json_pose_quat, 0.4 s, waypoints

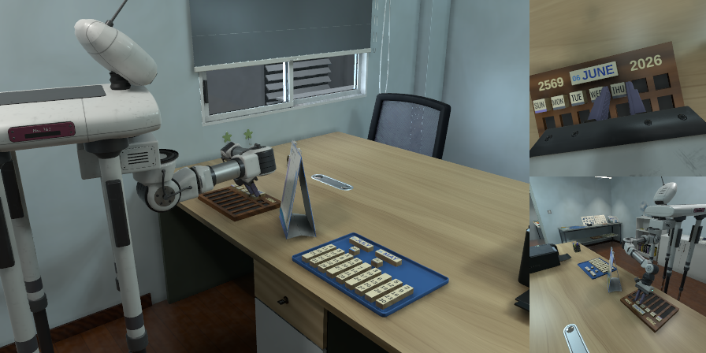R 694 472 798, 45 12 -88, 25 -97 0, 29. Base. Camera 64 -1351 1558, 33 88 -34, 93 -36 -3
{"arm": {"position": [0.694, 0.472, 0.798], "rotation": [0.030, -0.963, -0.124, -0.238], "gripper": 0.029}, "base": [0.000, 0.000, 0.000]}

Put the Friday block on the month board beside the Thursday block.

{"arm": {"position": [0.668, 0.404, 0.828], "rotation": [0.030, -0.963, -0.125, -0.238], "gripper": 0.035}}
